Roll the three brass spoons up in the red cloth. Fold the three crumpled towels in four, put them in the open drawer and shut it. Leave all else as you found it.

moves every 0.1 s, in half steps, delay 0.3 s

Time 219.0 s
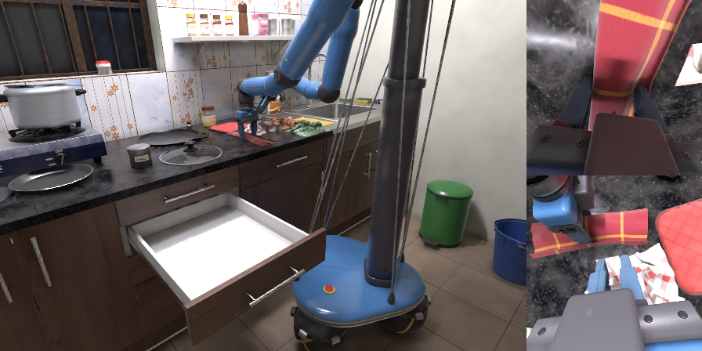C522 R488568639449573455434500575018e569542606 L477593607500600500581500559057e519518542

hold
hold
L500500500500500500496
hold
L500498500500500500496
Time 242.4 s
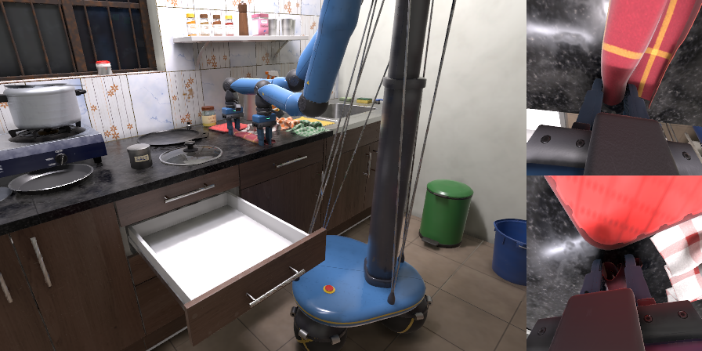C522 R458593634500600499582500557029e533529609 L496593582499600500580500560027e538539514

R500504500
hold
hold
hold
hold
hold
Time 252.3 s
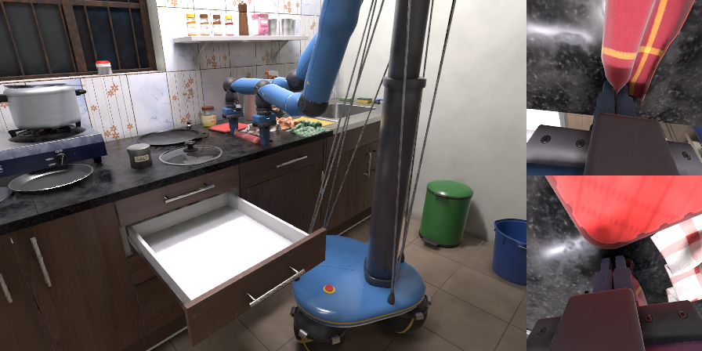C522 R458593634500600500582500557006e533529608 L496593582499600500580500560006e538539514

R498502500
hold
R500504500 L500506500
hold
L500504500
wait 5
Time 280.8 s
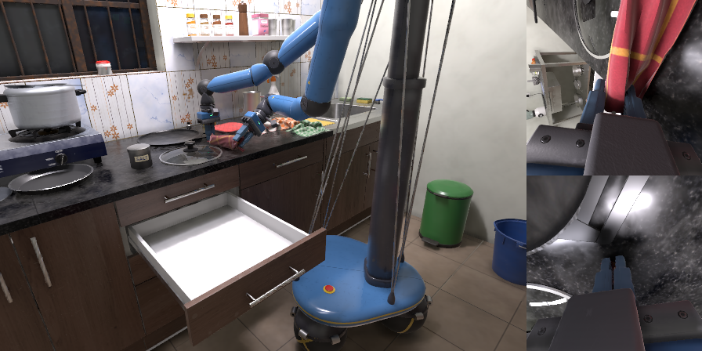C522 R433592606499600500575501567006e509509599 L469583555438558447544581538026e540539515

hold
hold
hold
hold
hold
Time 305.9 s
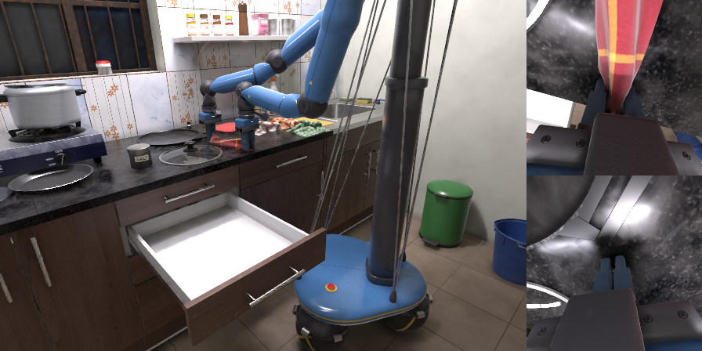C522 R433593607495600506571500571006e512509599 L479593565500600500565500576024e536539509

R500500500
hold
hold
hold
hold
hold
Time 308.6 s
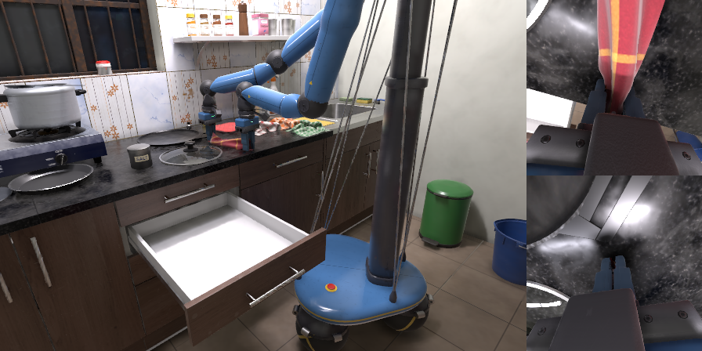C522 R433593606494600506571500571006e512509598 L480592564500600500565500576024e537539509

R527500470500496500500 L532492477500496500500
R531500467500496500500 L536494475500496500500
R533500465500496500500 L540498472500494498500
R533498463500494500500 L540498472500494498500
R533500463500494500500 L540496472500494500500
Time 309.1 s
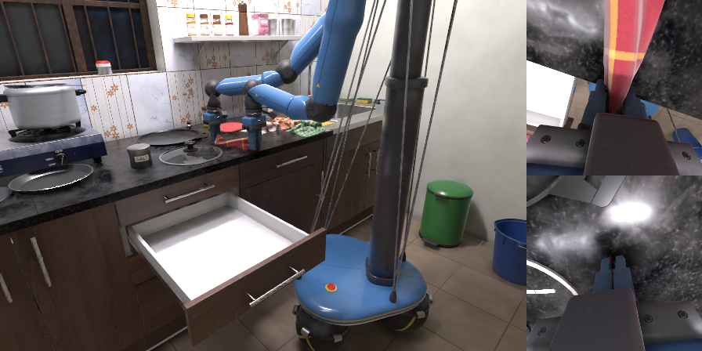C522 R441592598494600505568500574006e524521594 L488590558500600500562500579024e544541501

R529500465500496500500 L536496473
R518500480 L521498484498498500500
L508500495
hold
R498500500
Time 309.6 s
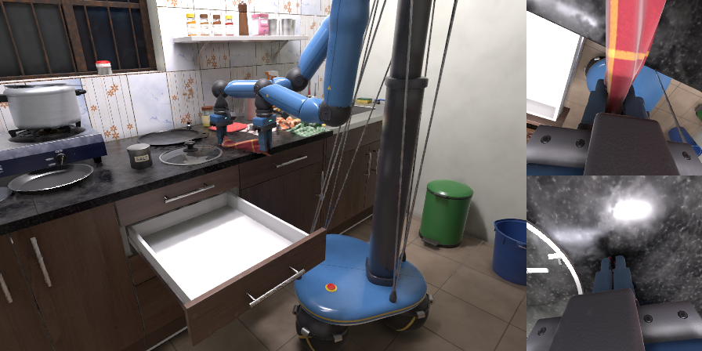C522 R448592589493600505565500576006e532527591 L498589551500600500559500581024e552543494

hold
hold
hold
L500498498
hold
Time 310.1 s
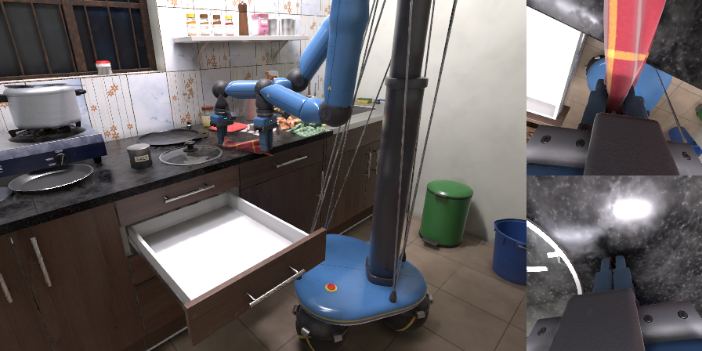C522 R449592589493600505565500576006e532527591 L498590551500600499558500581024e552543494

L500500500
hold
hold
hold
hold
R513500487500496500500 L513500491502498500500
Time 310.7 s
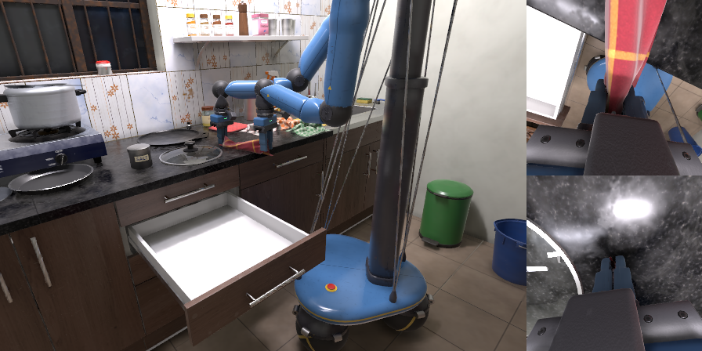C522 R449592589493600505565500576006e532527591 L498590551500600499558500581024e552543494

R524500474500494498500 L528500479502496500500
R527498468500496498500 L534498477500496500500
R529498467500496500500 L534498477500494500500
R529500467500494500500 L534500477500494500500
R527500470 L534500477500496500500
R525500470500496500500 L532500479500496500500
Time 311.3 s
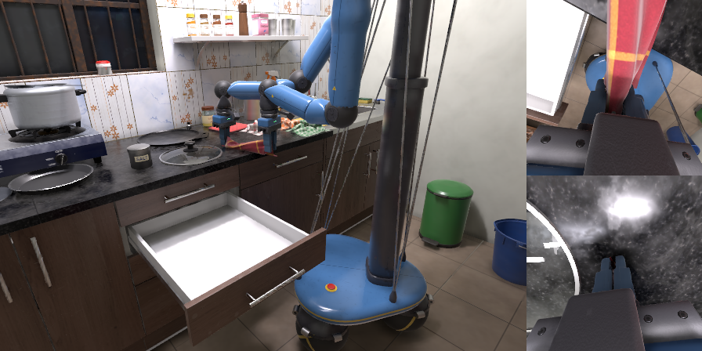C522 R453592585494600505562500578006e536530589 L503590548500600500556500583024e556543489

R527500470500494500500 L532500479500496500500
R527500470 L532500477500496500500
R526500472500496498500 L530500479500496498500
R516500481 L519500488
L506498497500498500500
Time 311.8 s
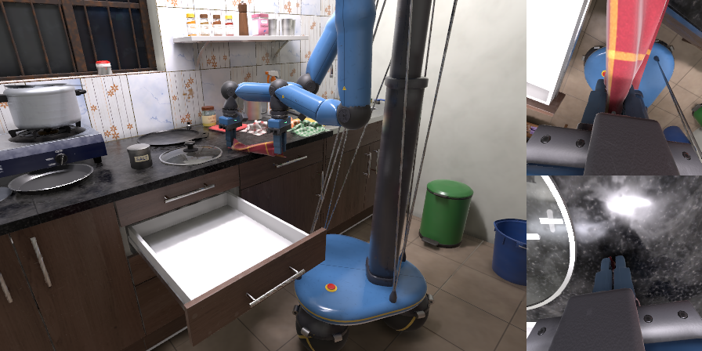C522 R461592575493600505558500581006e544534586 L513590541500600500552500585024e565542479

L500500500
L500500500
hold
hold
hold
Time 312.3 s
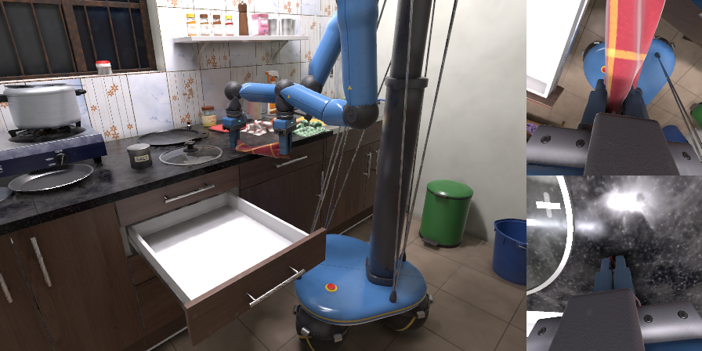C522 R464592572494600505557499582006e545534586 L516590539500600500550500586024e566542477

hold
R511500509500498500500 L512504505502498500500
R522500518502496502500 L527508510
R530502519 L533506513500498500500
R534504517502500502500 L534500517
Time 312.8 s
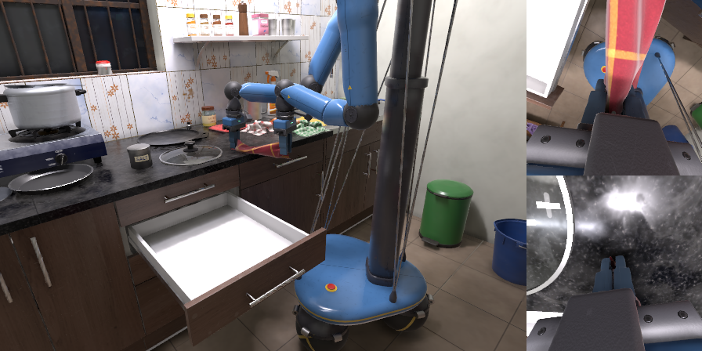C522 R464592572494600505557499582006e545534586 L516590538500600500550500586024e566542477

R534504517504500502500 L534498519
R532504519504500502500 L532500519
R532504519502502504500 L532500517
R534506517502502504500 L532498517500502500500
R534508517504500502500 L532498517
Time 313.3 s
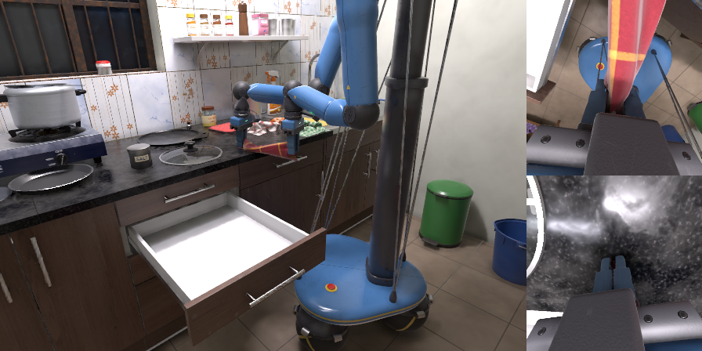C522 R472593576492599507556499583006e554538588 L525591542500600500549500587024e565541474

R536510519504500502500 L532500519
R536512519504502502500 L532500519
R534514519 L530498518
R521514512 L517498511
R510514505502500498500 L504500504
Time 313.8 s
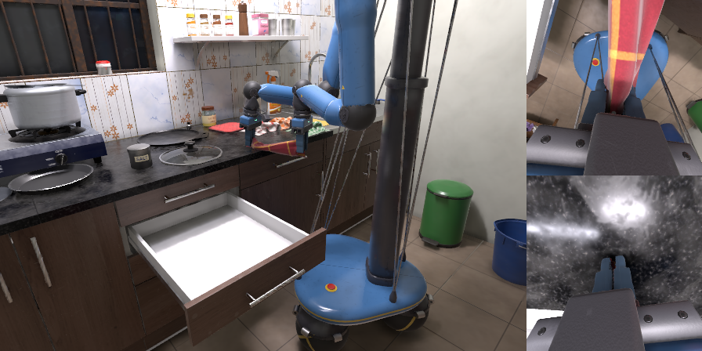C522 R480593581489599509556499583006e565541591 L534591547500600500550500587024e562541473

hold
hold
hold
hold
L498498502
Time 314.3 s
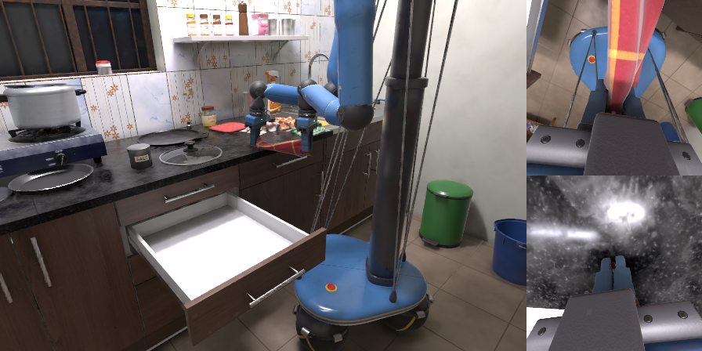C522 R484593583488599510557498582006e570542592 L538591549500600500550500587024e561541473

hold
hold
L498500502
hold
hold
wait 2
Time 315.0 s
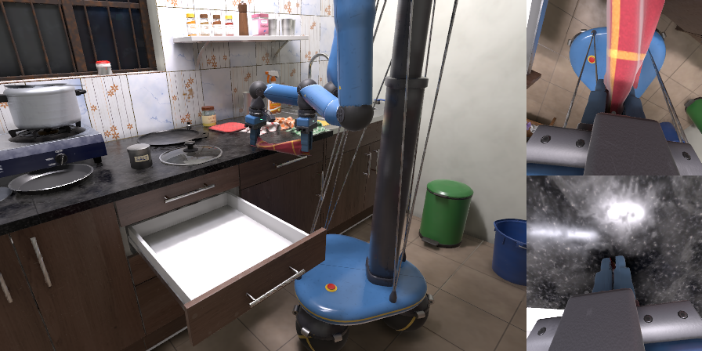C522 R484593583488599510557498582006e570542592 L538591550500600500550500587024e561541474

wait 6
R500502496495498492500 L496498496
R493492491491498487500 L489496491
R476490482493500491500 L476496482
R468494473498500496500 L468498475
R465500467 L465500471
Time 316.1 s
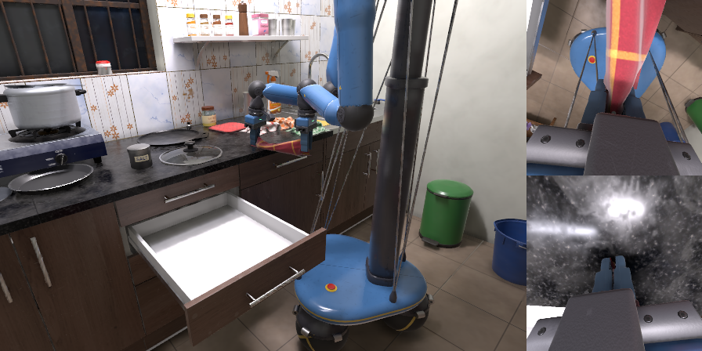C522 R484592582493599507557499582006e567542591 L536590549500600500550500587024e562541473

R465500469 L467500469
R465498471 L467500469
R465498471 L465500471
R465500469 L464500473
R468500473 L468500473
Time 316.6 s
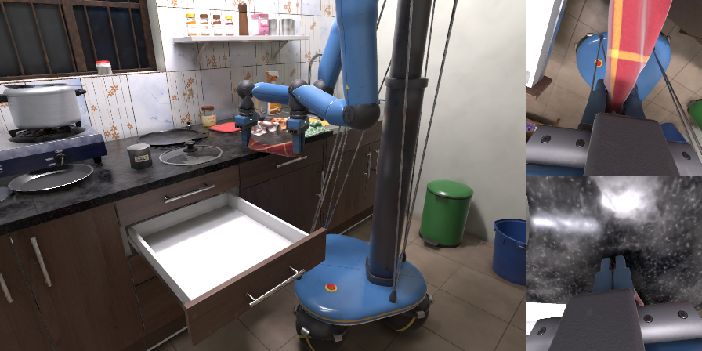C522 R474592574494600506557498582006e556539588 L527590541500600501550499587024e566541472

R481500484 L480500482
hold
hold
hold
hold
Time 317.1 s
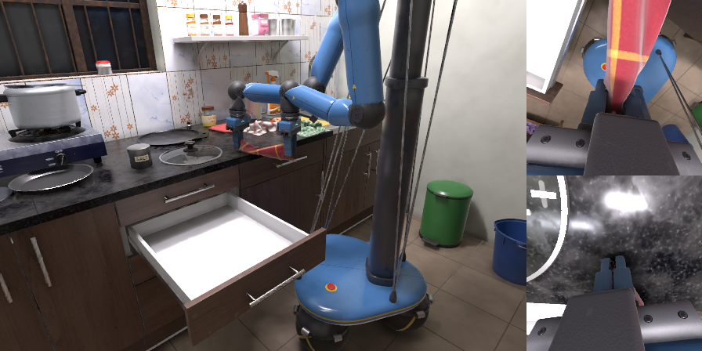C522 R468592569495600506557498582006e549536585 L520590535500600501550499587024e569540473

hold
hold
R488500503498500500500 L491500507
R479500508 L483500514
R475502512498498502500 L479502516
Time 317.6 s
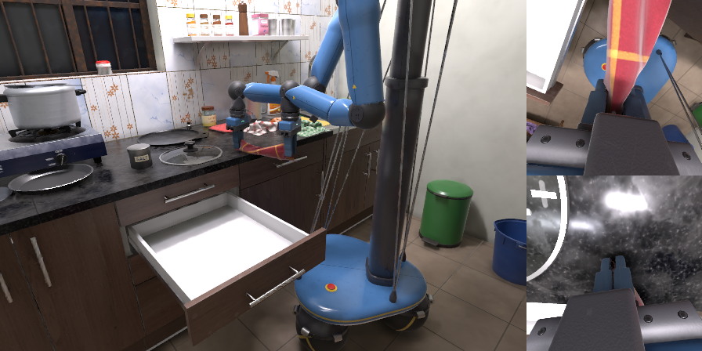C522 R468592569494600506557499582006e549536585 L520590536500600500550500587024e569540473

R475504514 L477502516
R475500518 L478500520
R476498522498500502500 L478500524
R476500526496500502500 L476500526
R476500526496500502500 L476498526
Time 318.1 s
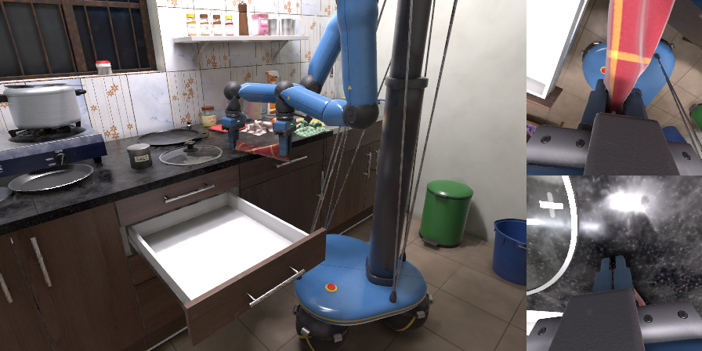C522 R461592572493600504556500583006e544534586 L515591540500600500550500587024e565542478

R478500526496500502500 L478498526
R478498526 L476500526
R476498528498500502500 L476500526
R476500526 L476500524
R478500526498502502500 L476498526500502500500
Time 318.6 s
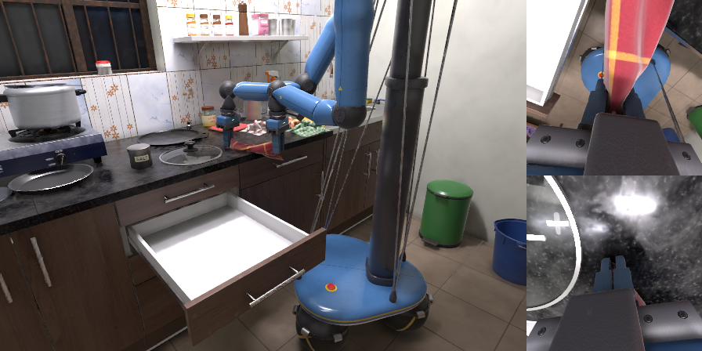C522 R455592580492600501556504583006e539532589 L508591547500600500550500587024e559543486

R476498526496502502500 L478498526
R476500528496500502500 L478500526
R478500528496500502500 L476500526
R476498528 L474498526
R474498528498500502500 L474500526
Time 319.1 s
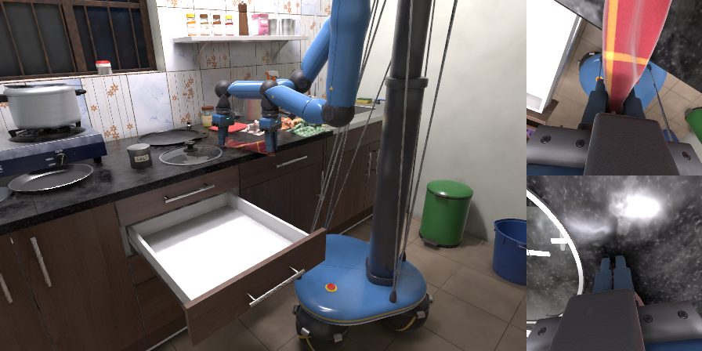C522 R449592586490599499557507582006e535529591 L502591554500600500550500587024e554543492

R474498528 L474500528500502500500
R476500528498502502500 L474500528
R476500528 L474500526
R475500530 L474498526
R474498528498500502500 L474498528
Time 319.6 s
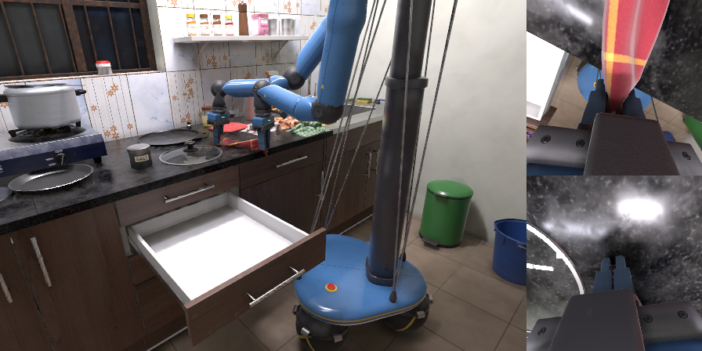C522 R442592594488599496557510582006e529525595 L495591562500600500551500586024e547542500

R474498528 L474500528500502500500
R477498530498502502500 L474500526
R478498526 L476500524
R487500515 L487498515
R494498505 L496498504
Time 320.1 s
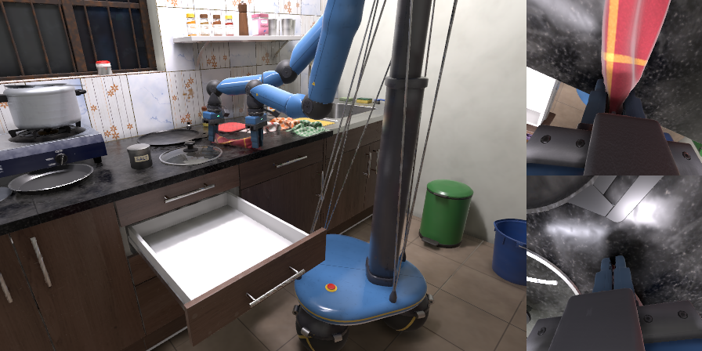C522 R435592603487599495557512581006e522519599 L488591569501600500552500586024e540540508

R500498500
hold
hold
hold
hold
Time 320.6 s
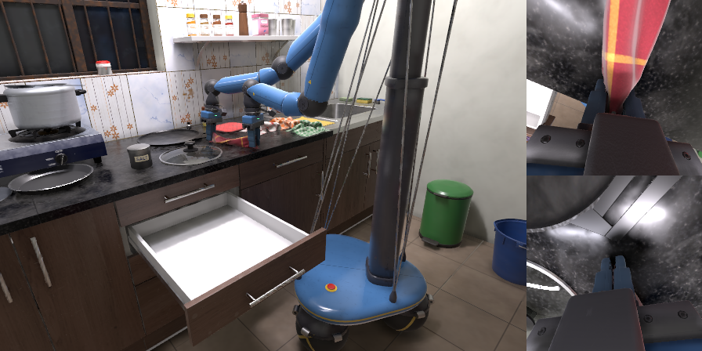C522 R433592606486599495558512581006e518515601 L485591572500600500552500586024e537538512

hold
L502500500
hold
hold
hold
hold
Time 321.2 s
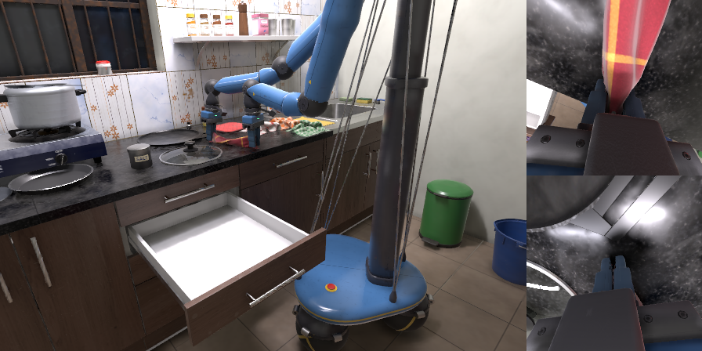C522 R433592606486599495558512581006e518515601 L485591572500600500552500586024e537538511

R500500500 L500500500
L500502500
L500504500
R500500500500500500525 L500504500500500500520
hold
R500498500 L502500498
hold
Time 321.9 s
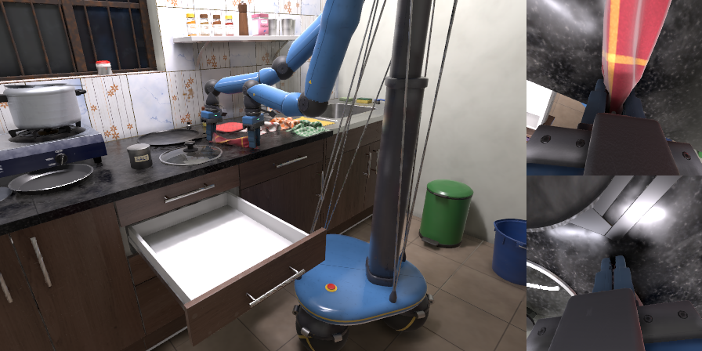C522 R433592606486599495558512581006e518515601 L485592572500600500552500586024e537538511

hold
hold
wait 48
R500494500 L500494500
R502474500 L502476498
R504454500 L504456496
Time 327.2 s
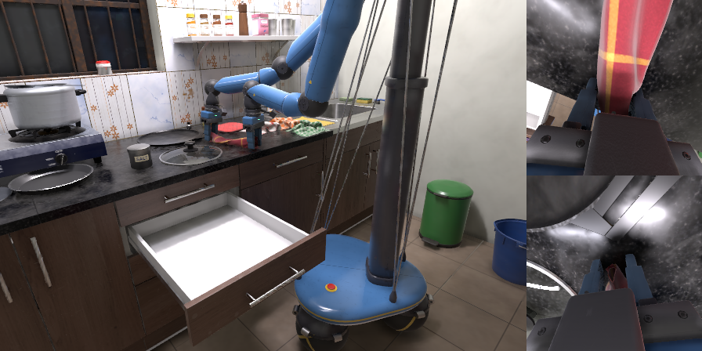C522 R433592606486599495558512581031e518515601 L486592572500600500552500586044e537538511

R508446501 L504446496
R506448501 L504448498
R504468502 L502468498
hold
L500500500
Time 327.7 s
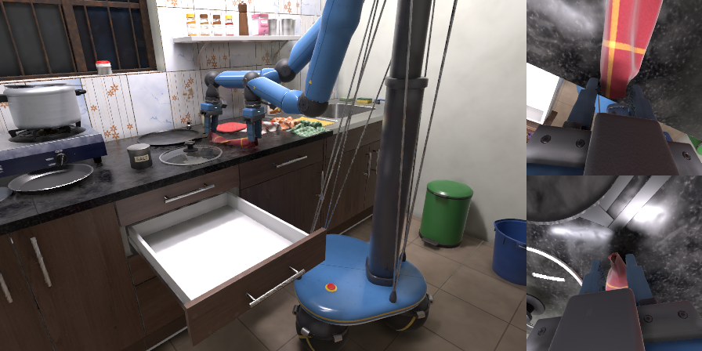C522 R434582606486599495558512581031e521518600 L486582571500600500552500586044e537538511

hold
hold
hold
R500494500 L502496500
R500482500e498482500 L500484500e500484500
R500466500e498464500 L500466500e500466500
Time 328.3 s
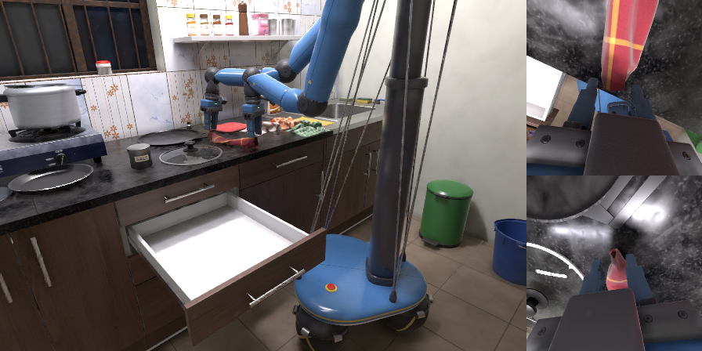C522 R434580606487599495558512581031e521519601 L486580571500600500552500586044e537538512

R500454498e500456500 L500454500e500458500
R502448498e500458500 L502448500e500458500
R502452500e500458500 L500452500e500458500
R500460500e500458500 L500458500e500458500
R500466500e500458500 L500466500e502460498
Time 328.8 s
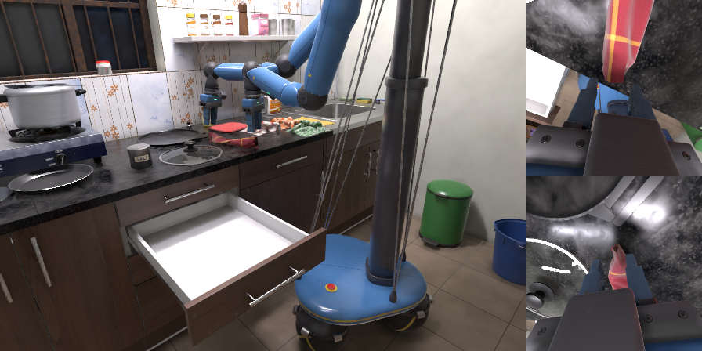C522 R434573606486599495558512581031e521512601 L486573571500600500552500586044e537532512

R500478500e498464500 L500478500e502466498
hold
hold
hold
hold
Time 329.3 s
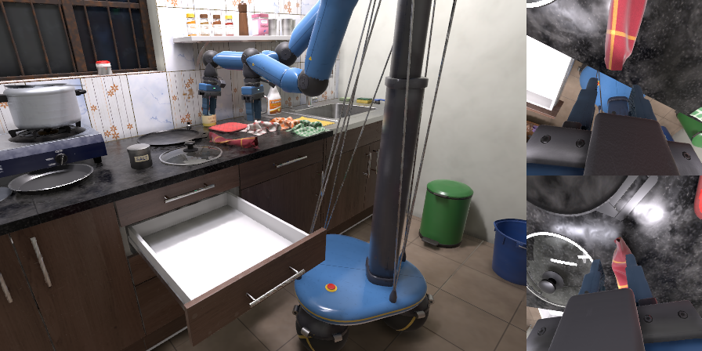C522 R434562606487599495558512581031e521501601 L486563571500600500552500586044e537521512

hold
B499499498
B496493490
B492484477
B487476465
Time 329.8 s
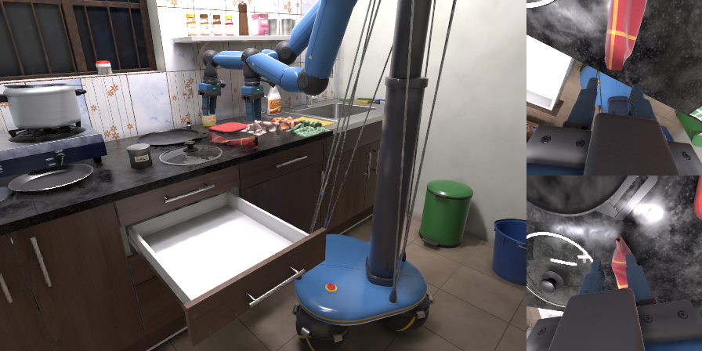C522 R434562606487599495558512581031e521501601 L486563571500600500552500585044e537521512

B482470455
B479465448
B477461443
B476460440
B476462441
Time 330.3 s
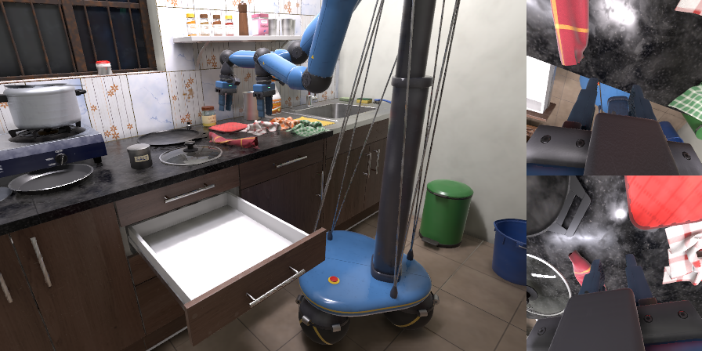C522 R457563639486599497569512571031e543501621 L504563597501600500564500577044e546521531

B478464444
B480468451
B484473460
B489480471
B494489483
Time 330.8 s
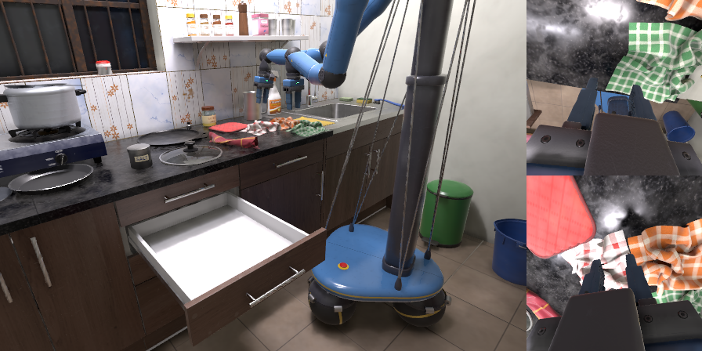C522 R497562678485599499582512556031e574501641 L535562627500600500578500563044e560521552

hold
hold
hold
hold
hold
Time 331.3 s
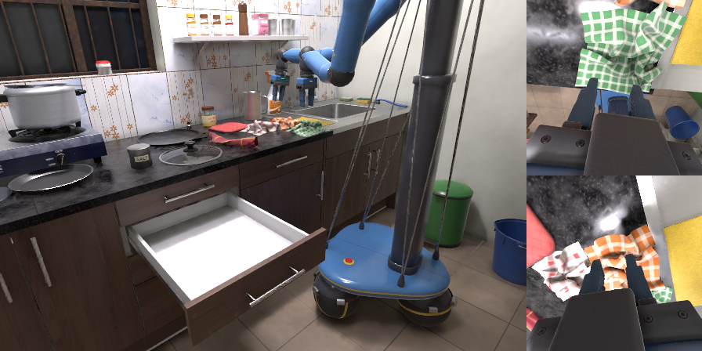C522 R514562690485599500586513550031e591501650 L548562637500600499582500557044e569521562

hold
hold
hold
hold
R517504484502484500494 L495504490502512500482
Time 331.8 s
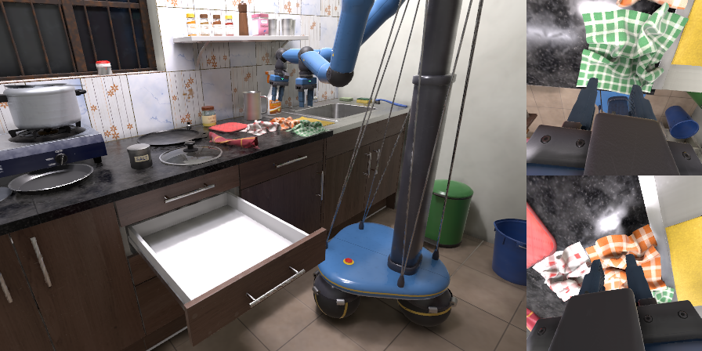C522 R514562690485599501586512550031e591501650 L548562637500600500582500557044e569521562

R538506473502470502500 L497506484502524500500
R547506468502466502500 L498506482504528500500
R547506468504464502500 L498506482504530500500
R545508466504464500500 L496508480504530500500
R543508466502466500500 L492506481504528500500
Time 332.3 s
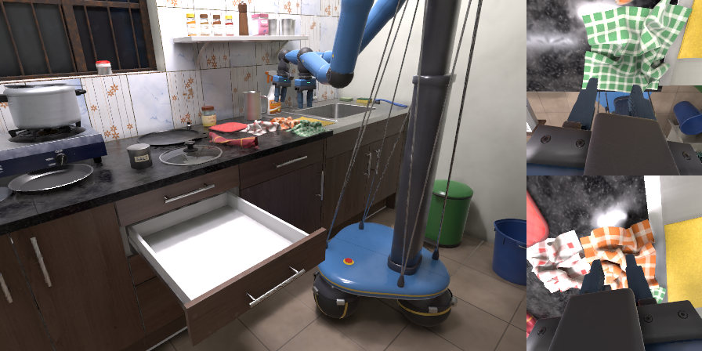C522 R518563686485599500577512562030e595505647 L546564635501600501588499547044e569521560

R541508468502466500500 L492508481502528500500
R543508468502466500500 L494508482502528500500
R543508468502464500500 L496508482504528500500
R545508468502464502500 L496506482504528500500
R545508466502466502500 L496506480504528500500
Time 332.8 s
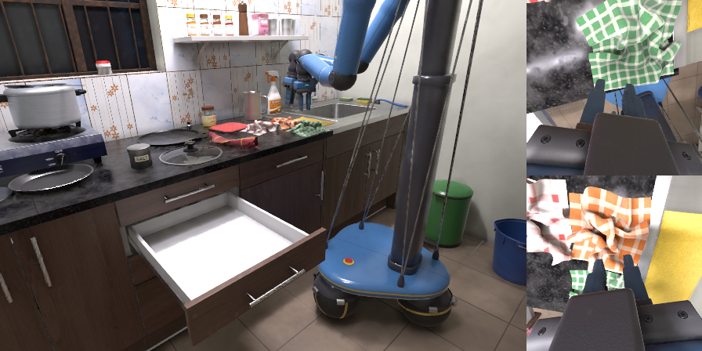C522 R532566676484599497549510587025e610516638 L545566629502600504598497518026e571523553

R543508468502466500500 L496508480502528500500
R541508468504466500500 L494508482502528500500
R543508468504466500500 L494508482504528500500
R543508468502466502500 L496506480504528500500
R543506468502464502500 L496506480504528500500
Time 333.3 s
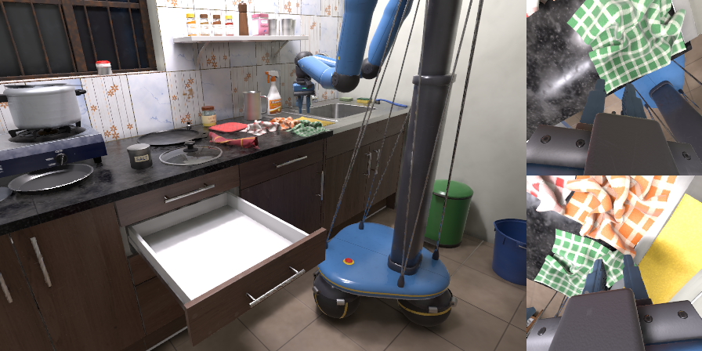C522 R544568667485599495517508598025e622522631 L543568624504600507599497490026e572524547

R545506468502464500500 L496508480504528502500
R543508468502466500500 L496508482502528502500
R543508468502466502500 L494506482502528500500
R543508468502466502500 L494506480504528500500
R543508468504466500500 L496508480504528500500
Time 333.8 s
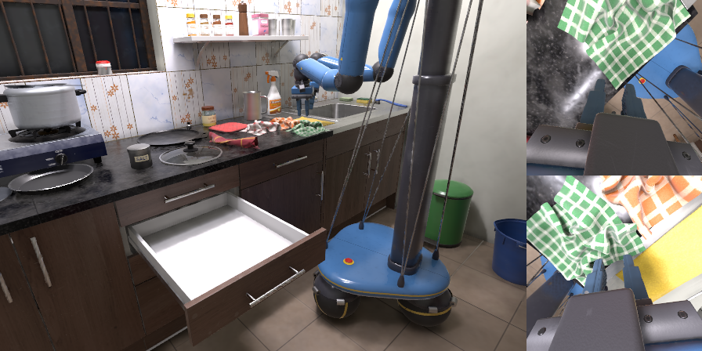C522 R557570658486599493483505598025e634525624 L542570618506599509593498463026e573525542

R545508468504466500500 L496508480502528500500
R545506468502466502500 L496506480502528500500
R543506468502464502500 L494506482504528500500
R543508468502464500500 L494508482504528500500
R542508470502468500500 L496508482502526500500
